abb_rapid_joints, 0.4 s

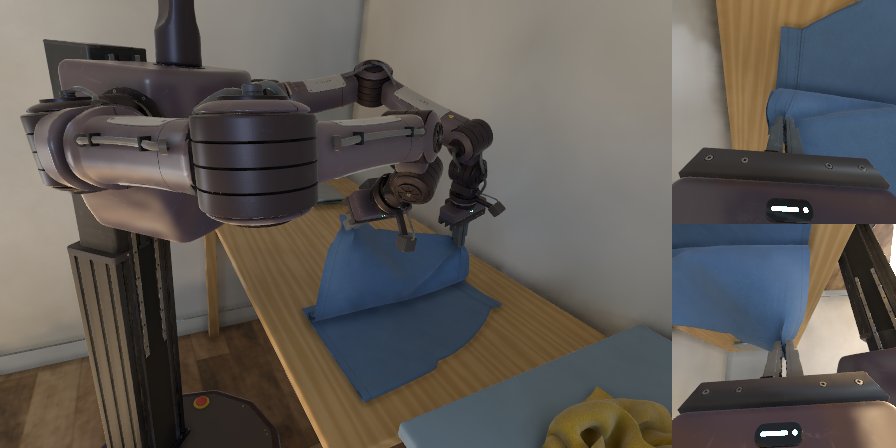R joints 99 23 -95 98 -55 47 45, 361 90 240, -53 52 -67, -69 -72 -1, 5. L joints 112 36 -128 77 -75 5 -95, 593 354 135, 11 28 -95, -66 -69 -28, 3. Torso joints 678. Base. Camera 488 -595 528, -21 90 -39, 96 26 9
T_ROB_R: MoveAbsJ [99.5,23.1,-94.8,98.1,-55.4,47.3,44.5], vmax, fine, tool0;
T_ROB_R: g_MoveTo 5.4;
T_ROB_L: MoveAbsJ [111.6,36.4,-127.9,76.8,-74.7,5.0,-95.2], vmax, fine, tool0;
T_ROB_L: g_MoveTo 2.7;
Set_torso [678.2];
Set_base [0.0,0.0,0.0];

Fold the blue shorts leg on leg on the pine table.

T_ROB_R: MoveAbsJ [89.3,25.7,-89.1,98.9,-48.8,49.9,48.1], vmax, fine, tool0;
T_ROB_R: g_MoveTo 7.1;
T_ROB_L: MoveAbsJ [113.3,34.6,-129.9,76.9,-80.5,4.7,-95.4], vmax, fine, tool0;
T_ROB_L: g_MoveTo 0.0;
Set_base [-0.1,0.2,0.0];
